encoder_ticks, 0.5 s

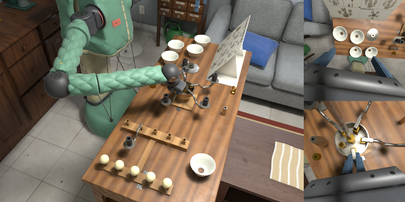R joints 95 63 -96 113 -74 65 -36, 720 -264 114, 7 44 -90, 99 -14 0, 11. L joints 122 57 -96 122 -64 99 -114, 589 239 354, 0 0 -100, 0 -100 0, 110. Torso joints 557. Camera 1131 -1228 1101, -36 60 -72, 85 52 1
3131,2769,951,3333,1207,2790,1638,11,3434,2696,961,3436,1315,3169,753,110,557

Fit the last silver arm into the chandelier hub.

3135,2772,955,3332,1212,2798,1635,32,3434,2696,961,3436,1315,3169,753,110,557
